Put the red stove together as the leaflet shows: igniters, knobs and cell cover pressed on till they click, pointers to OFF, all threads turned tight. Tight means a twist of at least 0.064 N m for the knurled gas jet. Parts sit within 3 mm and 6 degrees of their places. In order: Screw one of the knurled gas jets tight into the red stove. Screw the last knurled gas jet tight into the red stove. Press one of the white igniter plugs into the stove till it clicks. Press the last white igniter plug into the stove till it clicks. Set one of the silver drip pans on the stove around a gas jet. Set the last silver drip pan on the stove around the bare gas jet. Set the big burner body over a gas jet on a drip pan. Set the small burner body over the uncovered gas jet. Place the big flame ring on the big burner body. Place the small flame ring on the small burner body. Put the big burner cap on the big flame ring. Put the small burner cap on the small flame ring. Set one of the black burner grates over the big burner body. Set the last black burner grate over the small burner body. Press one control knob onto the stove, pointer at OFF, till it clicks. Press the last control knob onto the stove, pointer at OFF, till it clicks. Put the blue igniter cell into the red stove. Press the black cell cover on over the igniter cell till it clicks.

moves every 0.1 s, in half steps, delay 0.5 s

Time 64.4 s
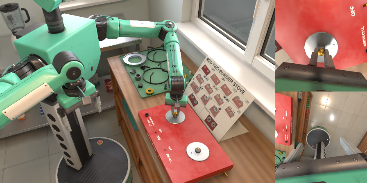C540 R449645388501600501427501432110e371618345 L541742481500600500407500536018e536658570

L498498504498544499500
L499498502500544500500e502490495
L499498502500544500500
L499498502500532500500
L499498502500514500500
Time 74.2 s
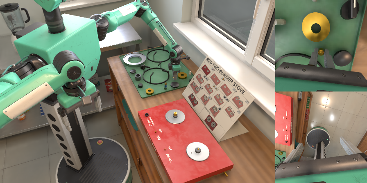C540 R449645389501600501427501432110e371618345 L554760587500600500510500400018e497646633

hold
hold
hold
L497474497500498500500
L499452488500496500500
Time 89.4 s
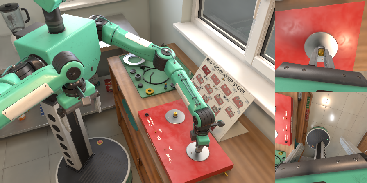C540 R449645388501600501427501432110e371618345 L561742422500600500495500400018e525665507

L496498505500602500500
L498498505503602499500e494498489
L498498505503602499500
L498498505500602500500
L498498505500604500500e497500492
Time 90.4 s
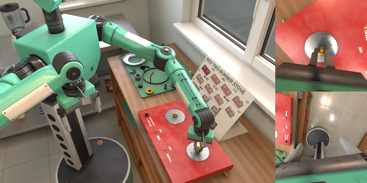C540 R449645388501600501427501432110e371618345 L560742422500600500409500542018e526664506

L498498505502602501500e494498489
L498498505500602500500
L498498505500602500500
L498498505501586498500
L498498504501564498500e496498489
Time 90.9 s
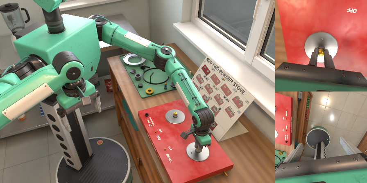C540 R449645388501600501427501432110e371617345 L560742422500600500484501599018e526663507

L498498504500536500500
L498498504500514500500
hold
hold
L498498504500498500510
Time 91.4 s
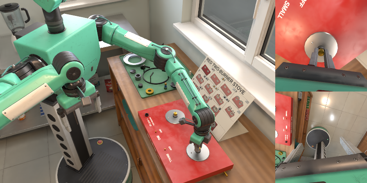C540 R449645388501600501427501432110e371617345 L560742422500600500569500572018e526663507

L498498504500498500508
L498498504
hold
L498498504500484500500
L498498504500444500500
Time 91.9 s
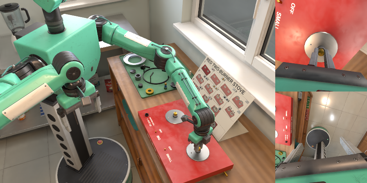C540 R449645388501600501427501432110e371618345 L560742422500600500581500559018e526662507

L499498502500412500500
L499498502500400500500e492500488
L498498504500398500500
L498496504498396499500
L498498504498396499500
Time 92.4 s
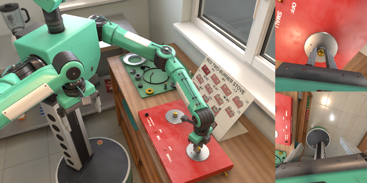C540 R449645388501600501427501432110e371618345 L560742422500600500577500564026e526662507

L498498504500398500500e495500491
L498498504500398500500
L499496502500398500500
L499498502500398500500
L498498504498398499500e497500492
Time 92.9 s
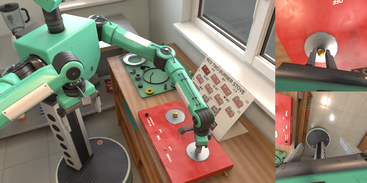C540 R449645388501600501427501432110e371617345 L560742422500600500496500600026e526663507

L498498504498398499500
L500498504500398500500
L498498504499398502500
L498498504498398499500e497502492
L498498504500398500500
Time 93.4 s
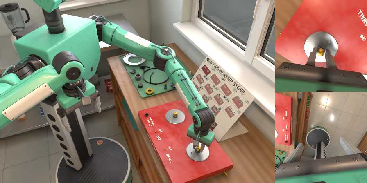C540 R449645388501600501427501432110e371618345 L560742422500600500415500553026e525664506

L498496504500398500500
L498498504498398499500e497506492
L499498502498398499500
L500498504498398499500
L498498504500398500500e494502495
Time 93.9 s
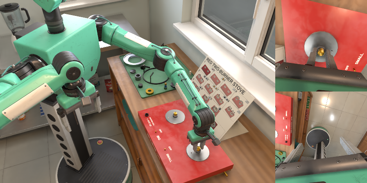C540 R449645388501600501427501432110e371617345 L560742422500600500409500458026e526664507

L498496504500396500500
L499496502498396499500
L498498504498398499500e495502496
L498498504498398499500
L498498504498398499500
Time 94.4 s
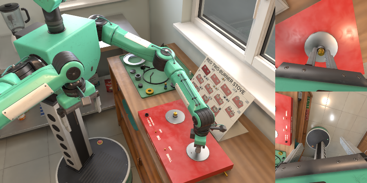C540 R449645388501600501427501432110e371618345 L560742422500600500483500401026e525665507

L498498504497398501500e497504497
L498498504499406502500
L498498504500424500500
L497498503500450500500
L498498504500476500500
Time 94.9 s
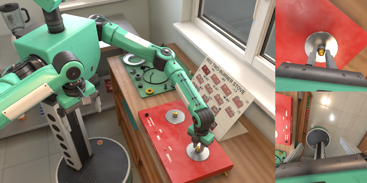C540 R449645388501600501427501432110e371617345 L561742422501600500573500431026e525665507

hold
hold
L498498504498500499474
hold
L498498504500500500500
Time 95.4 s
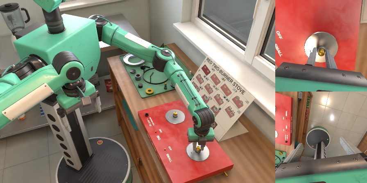C540 R449645388501600501427501432110e371618345 L560742422500600500600500501026e525666507

hold
L498498504500516500500
L498498504500556500500
L498498504500590500500e498492490
L498498504500602500500
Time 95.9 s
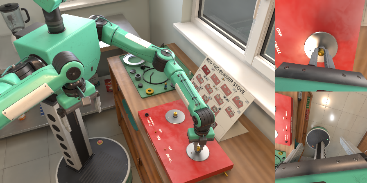C540 R449645388501600501427501432110e371618345 L561742422500600500600500504017e525667507

L498498504502602501500
L498498504503602499500
L498498504500602500500e496494494
L497498503500602500500
L497498503500602500500
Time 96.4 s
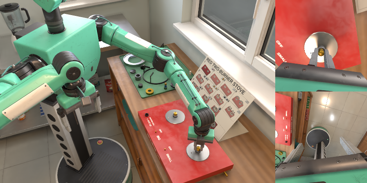C540 R449645388501600501427501432110e371618345 L561742422500600500594500466017e525666507

L497498503502604501500
L496498505502602501500e494496489
L496498505500602500500
L496498505502602501500
L496498505502602501500
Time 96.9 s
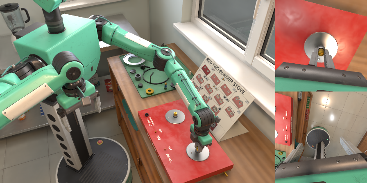C540 R449645388501600501427501432110e371618345 L561742422500600500525500403017e525665507

L496498505502604501500e495496487
L496498505500604500500
L496498505500602500500
L498498505502600501500
L498498505503602499500e494496489
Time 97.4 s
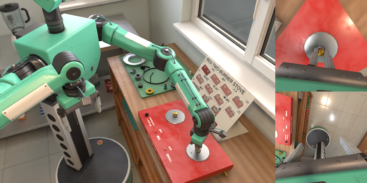C540 R449645388501600501427501432110e371617345 L561742422500600500434500425017e525664507

L498498505501602498500
L498498505500604500500
L498498505500602500500
L498498505500602500500e496498494
L498498505502602501500
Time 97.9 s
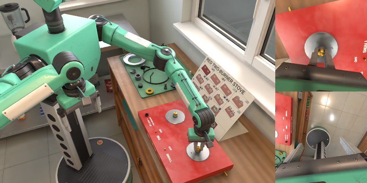C540 R449645388501600501427501432110e371617345 L561742422500600500401500513017e525664506

L498498505502602501500
L498498505500602500500
L498498505500602500500e497496492
L498498505500604500500
L498498505500594500500
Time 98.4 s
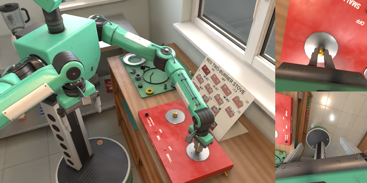C540 R449645388501600501427501432110e371617345 L560742422500600500456500590017e526663506

L498498505500574500500
L498498505500550500500
L498498505500524500500
hold
hold
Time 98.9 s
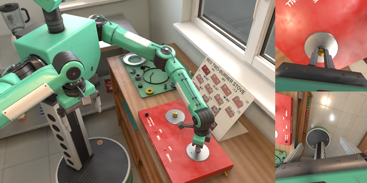C540 R449645388501600501427501432110e371617345 L560742422500600500550500587017e526662506

L498498504500500500500
hold
hold
hold
L498498504500500500500
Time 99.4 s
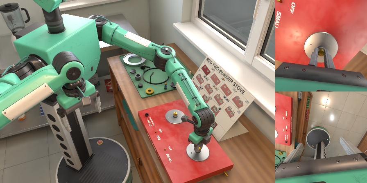C540 R449645388501600501427501432110e371617345 L560742422500600499580500560017e526663507

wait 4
L498498504500500500510
L498498504500500500508
hold
hold
L498498504500480500500
L498496504500438500500
L498496504500408500500
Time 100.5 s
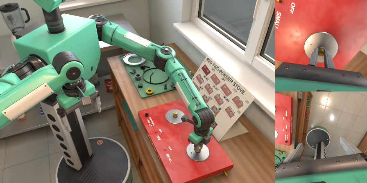C540 R449645388501600501427501432110e371617345 L560743422500600500580500560023e526663506

L498498504500398500500e495502491
L498500504500398500500
L499496502500398500500
L498498504500398500500
L498498504500396500500e495500491
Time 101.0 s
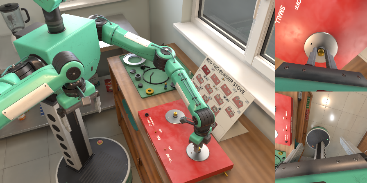C540 R449645388501600501427501432110e371617345 L560742422500600500565500576025e526663506

L498498504498396499500
L499496502498398499500
L498498504500400500500
L499496502500398500500e492502488
L499498502500396500500
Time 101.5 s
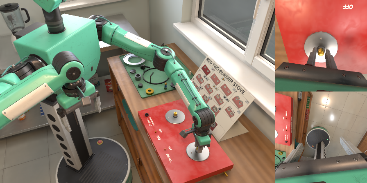C540 R449645388501600501427501432110e371618345 L560743422500600500475500597025e525664506

L498498504500396500500
L498498504500398500500e494502493
L498496504498398499500
L499496502498398499500
L498498504500396500500
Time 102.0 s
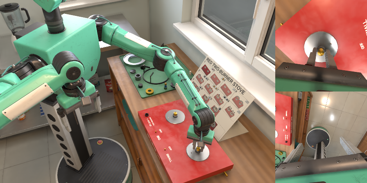C540 R449645388501600501427501432110e371617345 L560742422500600500406500533025e525665507

L498498504500408500500e494500489
L498500504498428499500
L498498504498452499500
L498498504499478502500
hold
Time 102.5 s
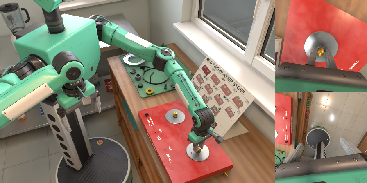C540 R449645388501600501427501432110e371617345 L561742422500600500420500440025e525666507

hold
L498498504500502500474
hold
hold
hold
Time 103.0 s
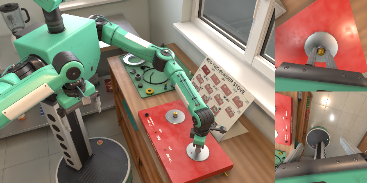C540 R449645388501600501427501432110e371617345 L561742422500600500467500406025e525666507

L498498504500518500500
L498498504500556500500
L498498504500584500500
L498498504500594500500e497494492
L498498504500596500500
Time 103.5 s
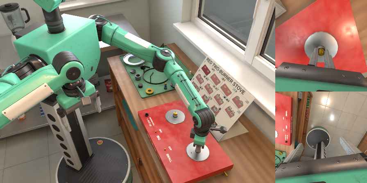C540 R449645388501600501427501432110e371617345 L561742422500600500466500406018e525666506

L498498504500596500500
L497498503500596500500
L497498503500596500500e496494494
L497498503500596500500
L497498503500594500500
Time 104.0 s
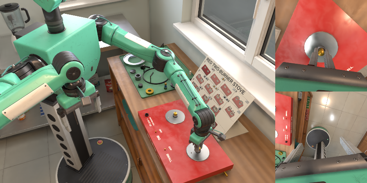C540 R449645388501600501427501432110e371617345 L561743422500600500422500438018e525665506

L497498503500588500500
L496498505500570500500
L496498505500556500500
L496498505500548500500e498496490
L496498505500546500500
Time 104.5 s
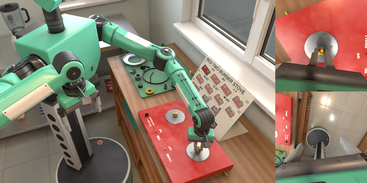C540 R449645388501600501427501432110e371617345 L561743422500600500403500524018e525664506

L496498505502546501500
L496498505502544501500
L496498505500544500500
L498498505500536500500
L498498505500518500500
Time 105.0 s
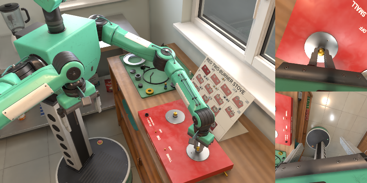C540 R449645388501600501427501432110e371617345 L561743422500600499436500577018e526664507

hold
hold
L498498504500500500500
hold
hold
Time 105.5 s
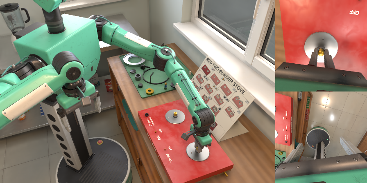C540 R449645388501600501427501432110e371617345 L561743422500600500471500596018e525664507

hold
L498498504500500500510
L498498504500500500509
hold
hold
L498490504
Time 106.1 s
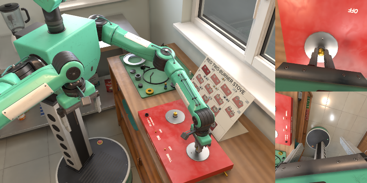C540 R449645388501600501427501432110e371617345 L561743422500600500473500596017e525664506

L498468504
L496446514
L491432538500494500500
L492436567500488500500
L491464593500482500500e538480594
L489490607499478502500e532490603
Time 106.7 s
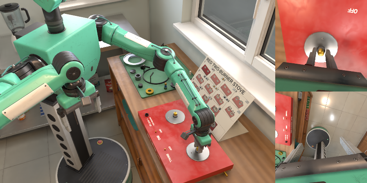C540 R449645388501600501427501432110e371617345 L560742422500600500473500596026e526664507

L487504611501478503500
L488506613501476503500
L489506611500476500500
L490506612500478500500
L490506612501478503500e496496599
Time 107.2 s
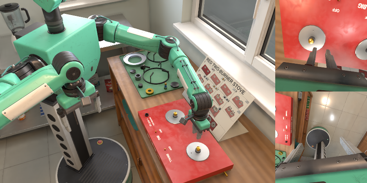C540 R449645388501600501427501432110e371617345 L559728435501600500465500594026e534657524

L492506613501476503500e491494597
L495504612500478500500e485492601
L495504608500478500500
L495504608502478501500
L497504608502478501500
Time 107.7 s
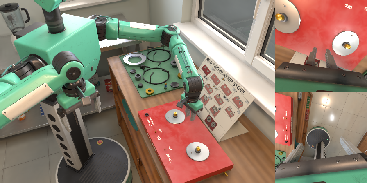C540 R449645388501600501427501432110e371618345 L557729464501600500446501584026e538657555

L498504609500478500500
L500504610499478502500
L500504610499478502500
L501504608500478500500e453484578
L501504608500478500500e452482572
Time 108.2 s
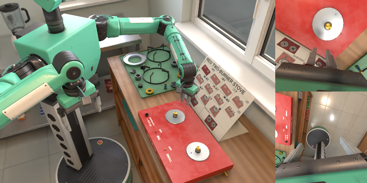C540 R449645388501600501427501432110e371618345 L555731495500600500429500570026e533655583

L504504607500476500500e453478564
L504504607500476500500
L504502607502478501500
L506504608502478501500
L508504607500478500500
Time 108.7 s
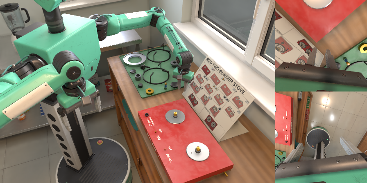C540 R449645388501600501427501432110e371617345 L556732525500600500415500553026e521652608

L509504605500478500500
L509502605500478500500
L508502607500478500500
L511502606501478498500
L513504607501478498500
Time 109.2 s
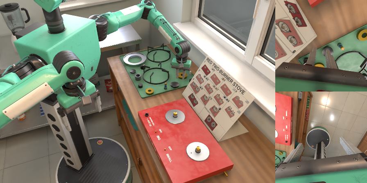C540 R449645389501600501427501432110e371618345 L558734555500600500406500533026e506646626

L513504607500478500500
L514504605500478500500
L515510601502478501500
L512530585502482501500
L509548561500486500500
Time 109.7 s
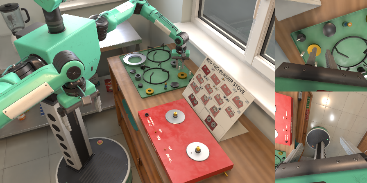C540 R449645389501600501427501432110e371618345 L561735585500600500401500513026e492642636

L505550533
L499538511501498498500
L498518499
L496502498
hold
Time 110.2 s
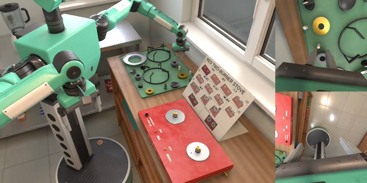C540 R449645389501600501427501432110e371618345 L565739612499600500400499493026e488639639

hold
hold
hold
L497496497
L498496495
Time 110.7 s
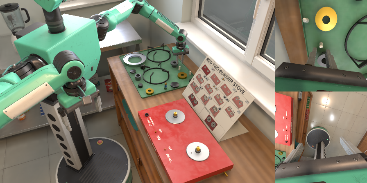C540 R449645389501600501427501432110e371618345 L566748617500600500401500489026e490641637

hold
hold
hold
L498514499
L498530499
L500536500502502501500
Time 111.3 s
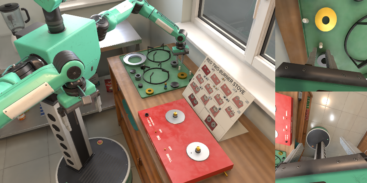C540 R449645389501600501427501432110e371618345 L566748616500600500401500489026e490641637

L498536499
L498532499501500498500
L498526499
L497514501
hold
hold
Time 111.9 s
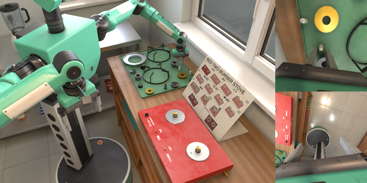C540 R449645389501600501427501432110e371618345 L566754616500600500401500490026e493643636

L499496497500500500473
hold
hold
hold
L496494498
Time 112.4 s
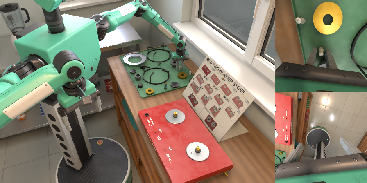C540 R449645389501600501427501432110e371618345 L566760616500600501401500490026e496646634

L496482500
L497468501
L497462501
L498468499
L498480499
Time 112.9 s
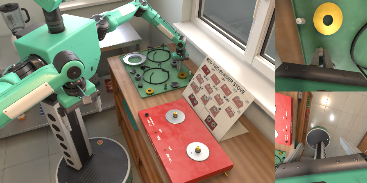C540 R449645389501600501427501432110e371618345 L566760616500600501401500490012e496646634

hold
hold
hold
L495476496
L493454486
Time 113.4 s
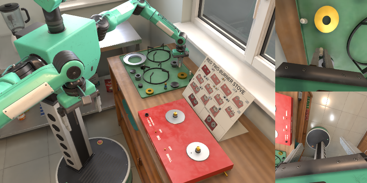C540 R449645389501600501427501432110e371618345 L566753616500600501401500490012e493643636

L486446458
L479450431
L474466413
L473480404
L473486400
L473488400
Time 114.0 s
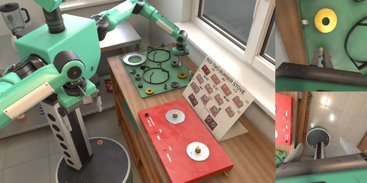C540 R449645389501600501427501432110e371618345 L566748615500600501401500490012e491641637

L472488402
L472486403e531512479
L472486402e538510475
L472488402e545512470
L472488402
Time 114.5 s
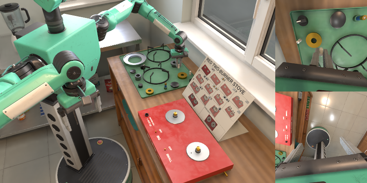C540 R449645389501600501427501432110e371618345 L560739591500600501401500490012e491641637

L472488402
L472488402
L472488403
L472486402
L474488402
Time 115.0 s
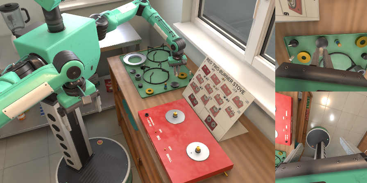C540 R449645389501600501427501432110e371617345 L553737564500600501401500490012e499644631

L472488402e554512435
L472488402
L473486404
L472488403
L473488404
